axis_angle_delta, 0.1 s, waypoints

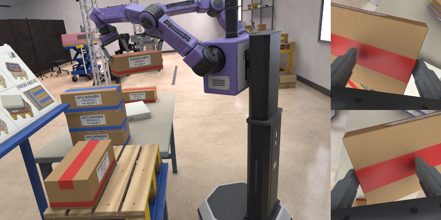R 480 130 427, 15 30 -94, 43 84 33, 94. L 560 290 429, -17 -30 -94, 42 84 -34, 94. Base. Camera -485 1229 565, 60 -73 -32, -79 -61 -9

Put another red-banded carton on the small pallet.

right position: 0.1 0.7 0.8; rotation: 0.87 -0.43 -0.24 3.8
left position: -0.7 -1.7 0.6; rotation: -0.93 0.06 -0.37 3.1
base: -9.6 -0.6 8.0
